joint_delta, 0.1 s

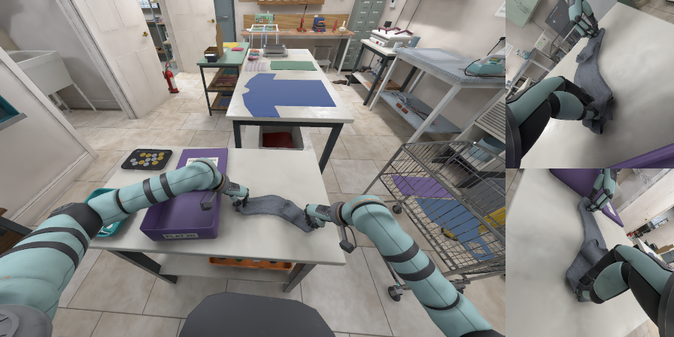R joints 16 37 -21 123 75 -87 14, 393 -147 13, 4 4 -100, 59 81 6, 0, tips 13 23 104, 16 36 103, 4 36 104. L joints 47 48 -51 107 89 -67 3, 438 88 19, 0 0 -100, -31 95 0, 0, tips 14 -34 106, 18 -49 106, 4 -44 108. Torso joints 275. Base. Head 6 41. Camera 123 8 544, 68 7 -73, 10 -100 -1

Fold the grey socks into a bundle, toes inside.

R497499500502497504498500t501509498i500495498m500499499 L500500500501500500501501t500483494i499510497m500509496 B500500500
